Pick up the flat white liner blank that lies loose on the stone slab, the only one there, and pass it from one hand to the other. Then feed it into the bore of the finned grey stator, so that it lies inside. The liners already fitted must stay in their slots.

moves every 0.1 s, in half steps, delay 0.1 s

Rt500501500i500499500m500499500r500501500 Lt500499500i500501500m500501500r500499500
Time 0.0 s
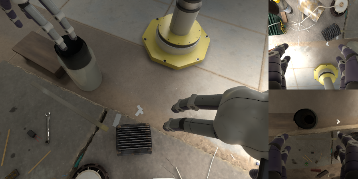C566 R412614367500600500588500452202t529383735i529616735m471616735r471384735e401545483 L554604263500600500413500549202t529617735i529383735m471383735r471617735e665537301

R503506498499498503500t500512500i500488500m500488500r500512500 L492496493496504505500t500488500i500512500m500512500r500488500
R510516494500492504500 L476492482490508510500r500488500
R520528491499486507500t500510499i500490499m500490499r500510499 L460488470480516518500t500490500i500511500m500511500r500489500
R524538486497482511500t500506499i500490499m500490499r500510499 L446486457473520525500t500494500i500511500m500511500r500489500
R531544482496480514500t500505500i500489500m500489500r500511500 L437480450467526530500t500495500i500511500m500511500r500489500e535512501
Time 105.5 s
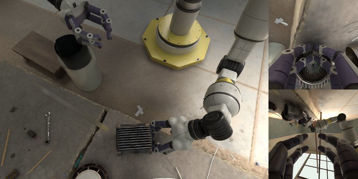C566 R465636379576517437564500577040t529467735i529533735m471533735r471467734e386575539 L523708274430571492507496400004t530515735i529485735m471486734r471515734e642689373

L504500500
L510500501m500497501
L517500502
L524502502m500501500
L526504501
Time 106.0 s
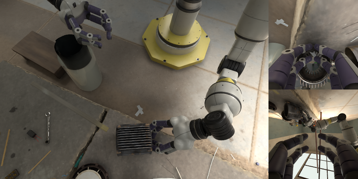C566 R465636379576517437564500577040t529467735i529533735m471533735r471467734e386575540 L526707274430571492508496400005t530515735i529485735m471483735r471516735e644689374

L524506502
L517506502
L512502500
hold
L503500501
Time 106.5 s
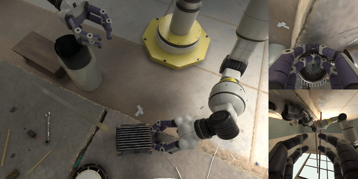C566 R465636379576517437564500577040t529467735i529533735m471533735r471467734e386575540 L530708274430571492508496400005t530515734i529485735m471484734r471516735e648690375

hold
hold
L503502498503500498500t500495500i500505500m500504500r500495500
L508506498506498494500
L509512500506498490500t500495500i500505500m500504500r500495500
L505514502505500488500t500499500i500502500m500501500r500499500
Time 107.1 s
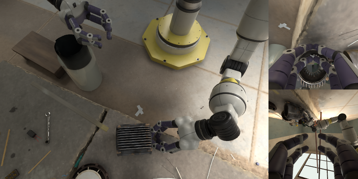C566 R465636379576517437564500577040t529467735i529533735m471533735r471467734e386575539 L532709274432573493508499400000t530511735i529488735m471487734r471512735e648690374

L497514499503500489500t500496498i500506498m500504498r500495498e484492484
L490510499502500492500m500505498
L484506500502500495500
L484502500
L484500500
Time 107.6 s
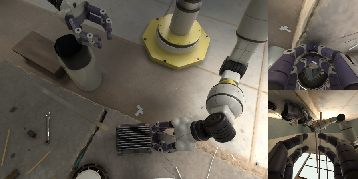C566 R465636379576517437563500577040t529467735i529533735m471533735r471467734e386575539 L530712274437577495508500400000t530511734i529489735m471489734r471511734e645688371

L486502499498500501500t500495498i500507497m500506498r500494497
L486502499499500503500t500492497i500512495m500511496r500489496
L486500499t500490496i500515493m500513494r500486494
L486500499499500503500t500492497i500512495m500511496r500488496
L486500499499500503500t500495498i500508497m500507498r500493497
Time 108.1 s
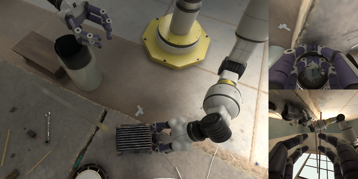C566 R465636379576517437564500577040t529467735i529533735m471533735r471467734e386575539 L527712274436577495508500400000t530510734i529489735m471489734r471510734e643688370

L488500500500500504500t500494498i500510496m500508497r500492497
L488500500t500495498i500508497m500507497r500493497
L492500498499500503500
L493500499t500494497i500509496m500508496r500492496
Lt500493497i500511495m500509496r500490496
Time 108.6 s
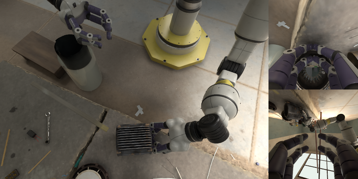C566 R465636379576517437564500577040t529467735i529533735m471533735r471467734e386575539 L523712274434575495508500400000t530510735i529489735m471489734r471510735e642687370

Lt500495498i500507497m500506498r500494498
hold
Li500509497m500507498r500492497
Lt500494498m500508497
L500500500502500503500t500497498i500506497m500505497r500495497
L499502503t500502499i500499498m500499499r500502499
L499502503505500504500t500506500i500495499m500495500r500506500e492502507
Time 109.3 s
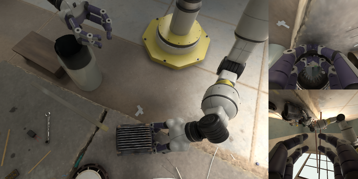C566 R465636379576517437564500577040t529467735i529533735m471533735r471467734e386575540 L523712274434575495508501400000t530510735i529489735m471489734r471510735e641688370

L498500504507500505500i500495500
L497502502509500504500t500505501i500496501m500496501
Lr500502500
L497504502503500501500t500503500m500499500
Lt500503501
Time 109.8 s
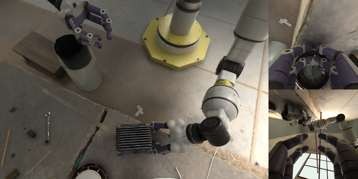C566 R465636379576517437564500577040t529467735i529533735m471533735r471467734e386575539 L523712274431573499508506400006t529516734i529484735m471484735r471516734e640687371

L496504500501500502500
hold
hold
hold
L497504502503500498500t500497501i500505500m500504500r500495500
L497506502505500497500
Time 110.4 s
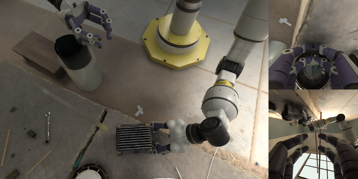C566 R465636379576517437564500577040t529467735i529533735m471533735r471467734e386575539 L522712274431572499508507401007t529516734i529484735m471484734r471517734e640688371

L498506504505500497500t500495500i500505500m500505500r500495500
L498506504503500498500t501494500i500505500m500505500r500495500
L498506504503500498500t501494500i500505500m500505500r500495500
L498506504504500500500t501494500i500506500m500505500r500494500
Lt501497499i500504499m500503499r500497499
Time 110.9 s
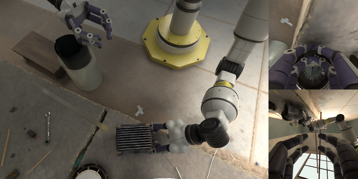C566 R465636379576517437563500577040t529467735i529533735m471533735r471467734e386575539 L522712275433574501509509401000t529511736i529489736m471489735r471510735e639687369

L499508503t501492496i500510495m500509496r500491496
L500506504504502500500t501488495i500515493m500515494r500486494
L503506505t501486495i500518493m500517493r500483493
L506504503505500502500i500518493
L508504502
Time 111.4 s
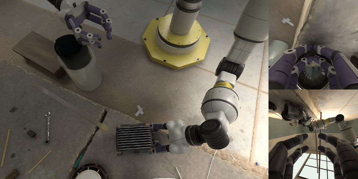C566 R465636379576517437564500577040t529467735i529533735m471533735r471467734e386575540 L522712275432574503508511401000t529510736i529490736m471490736r471510736e638686368

L508504502i500518492
L508504502502500499500
hold
Lt501500499i500502499m500501499r500499499
Li500501499
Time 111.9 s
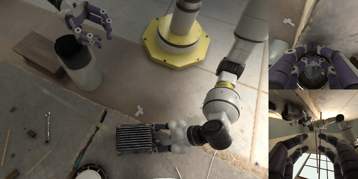C566 R465636379576517437564500577040t529467735i529533735m471533735r471467734e386575539 L524712276432573504508513401000t529510736i529489736m471489736r471511736e639686368

Lm500501499r500499499
Lt500499499i500503498m500503498r500497498
Lt500497498i500506497m500505497r500495497
Lt500494497i500510495m500510496r500490496
Li500510496m500511496r500490496
L512500500497500499500t501497499i500505498m500505498r500495498
L528496500496500500500t501498499i500504498r500496498
L546488504490496503500m500504498e534516531
L555480508488490507500e544526553
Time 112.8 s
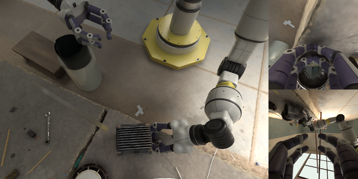C566 R465636379576517437564500577040t529467735i529533735m471533735r471467734e386575540 L527712276432573502508511401000t529511735i529489735m471489735r471511735e642687369

L555476512488484511500e544532574
L544476516488478516500t500498498i500504498r500496498
L533476518490476519500m500504498
L531474519490474519500
L529476518492474518500t500498499
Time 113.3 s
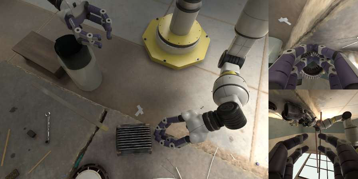C566 R465635379576517437564500577040t529467735i529533735m471533735r471467734e386575540 L538706278426566485523502403000t529511734i529489734m471489735r471511735e651694388

L526478517491476517500e501518598
L522482515493480516500i500503499e496514590
L519484512494484513500m500503498r500497498e496510574
L514488508494488510500e497506555
L511492507495490507500
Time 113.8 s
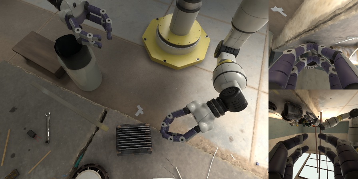C566 R465636379576517437564500577040t529467735i529533735m471533735r471467734e386575540 L545699281423553465541500409000t529511734i529489734m471489734r471511734e652699411

L507496505m500503499r500497499
hold
Lt500498499
hold
Lt500500499i500501499m500501500r500499500
Lt500496499i500499501m500504499r500496499
Lt500477498i500492507m500501503r500499503
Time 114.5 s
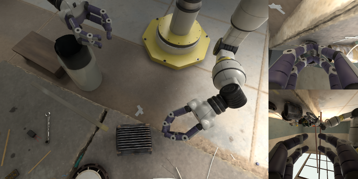C566 R465636379576517437564500577040t529467735i529533735m471533735r471467734e386575540 L546698282423550461544500410000t529512734i529489734m471488734r471511734e652699416

Lt500447488i500490512m500498509r500502509
Lt500436477i500491512m500494512r500506512
Lt500449475i500508504m500498508r500502508
Lt500468479i500517500m500499504r500501504
Lt500481485i500523499m500506500r500494500
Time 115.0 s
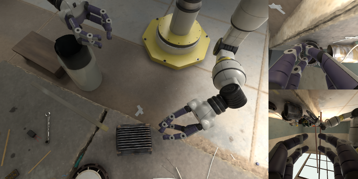C566 R465636379576517437564500577040t529467735i529533735m471533735r471467734e386575540 L546698282423551462544500410000t529466729i529450751m471482747r471518747e652699416

Lt498485487i500529497m500507497r500493497
Lt493501495i500538484m500509484r500487484
Lt479522502i500535456m500504458r500496460
Lt477531504i500525433m500497437r500506436
Lt483527502i500514441m500495447r500509446
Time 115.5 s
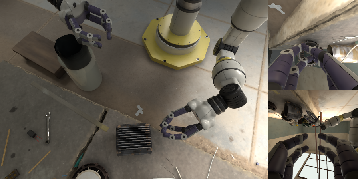C566 R465636379576517437564500577040t529467735i529533735m471533735r471467734e386575540 L546698282423550461544500410000t526470728i529457747m471489738r471509738e652699416

Lt491518501i500499464m500497469r500506472
Lt495504499i500495488m500492495r500506495
Lt497502501i500500494m500495495r500503495
Lt500499501m500497496
Lt501507504i500500506m500498504r500502504
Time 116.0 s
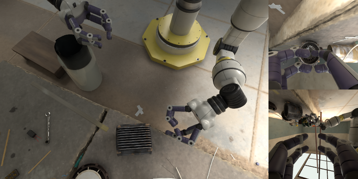C566 R465636379576517437564500577040t529467735i529533735m471533735r471467734e386575540 L546698282423550461544500410000t500504732i529478676m471483678r471518679e652699416

Lt508536511i500484535m500483535r500517535
Lt517573511i500445558m500444559r500556558
Lt523587500i500420547m500419548r500581547
Lt517563493i500428519m500426519r500573519
L500500500t510531493m500460501r500540501
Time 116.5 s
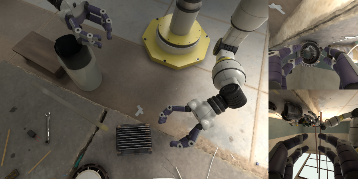C566 R465636379576517437564500577040t529467735i529533735m471533735r471467734e386575540 L546698282423551461544500410129t518578745i529423735m471425734r471575734e652699416

Lt505518494i500485498m500485498r500516498
Li500496499m500495499
Lt502508497
L497500502t501484499i500512500m500511500r500488500
L494502506502502496500t500486500r500488500
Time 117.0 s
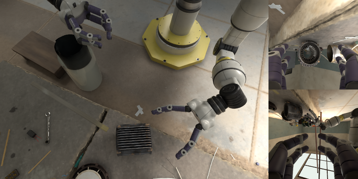C566 R465636379576517437564500577040t529467735i529533735m471533735r471467734e386575540 L546698282423551461544500410202t529618735i529383735m471384735r471617735e652699416

L490504510503506494500t500490499i500510499m500511499r500489499
L486504512504508491500t500496499i500510499m500510499r500490499
L484506516506510490500t500495500i500511500m500511500r500489500
L481506520507512489500t500494500i500511500m500512500r500488500e495496464
L480506521507514489500t500493500i500505500m500505500r500494500e493496460
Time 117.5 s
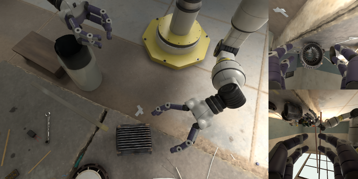C566 R465636379576517437563500577040t529467735i529533735m471533735r471467734e386575539 L543699285424556466540500408170t530599734i529403735m471404735r471596734e652699412

L479506519506514487500t500493500i500504500m500505500r500495500e491494457
L479508519506514487500t500498500i500501500m500501500r500498500e494494453
L477508520506514487500t500501501i500507501m500507501r500493501e492492454
L479508519508514486500t500498500i500503500m500501500r500499500e489492453
L480506521508514486500i500502500m500503500r500497500e488490454
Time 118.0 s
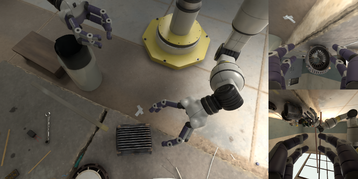C566 R465636379576518437563500577040t529467735i529533735m471533735r471467734e386575539 L538702291427565478530501405156t530593735i529410735m471412735r471587735e650698403

L477506520508514486500t500493500i500507500m500508500r500493500e485490453
L472508520507514489500t500498500i500502500m500502500r500499500e482490455
L465506515506512490500i500498500m500496500r500504500e475490459
L456506511506510490500r500506500e468488463
L450504505e462488469
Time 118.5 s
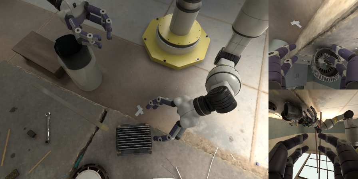C566 R465636379576517438563500577040t529467735i529533735m471533735r471467734e386575539 L532704296433574490519504402147t530587735i529415735m471416735r471584735e646696393

L447502500e463492480
L453504499e468494488
L460502498500500500500e470494492
L469500497
L476502498
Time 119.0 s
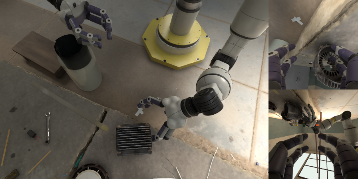C566 R465635379576517438563500577040t529467735i529533735m471533735r471467734e386575539 L519705297435576493517506402149t530588735i529413735m471413735r471587735e637693387

L483500498
L490500499
L496500500
hold
L500500500
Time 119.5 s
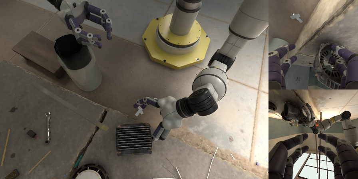C566 R465636379576517437564500577040t529467735i529533735m471533735r471467734e386575539 L515705296435576493517505402149t530588735i529413735m471413735r471587735e635693386

hold
hold
L500502500501502497500
L500502500501502493500
L500502500501502493500
L500502500501500493500
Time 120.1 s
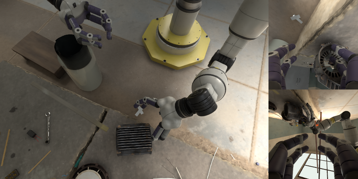C566 R465636379576517437564500577040t529467735i529533735m471533735r471467734e386575539 L515706296437578494516505401149t530588735i529413735m471413735r471587735e634692385

hold
L500500500501500497500
L503500501
L504500500
L505500502
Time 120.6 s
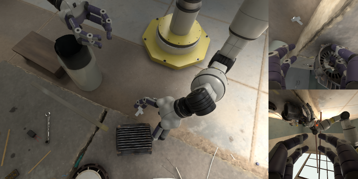C566 R465636379576517437564500577040t529467735i529533735m471533735r471467734e386575539 L516706296440579494516505401149t530588735i529413735m471413735r471587735e634692383

L508502502
L508502502
L508502502
hold
L501500502501500497500
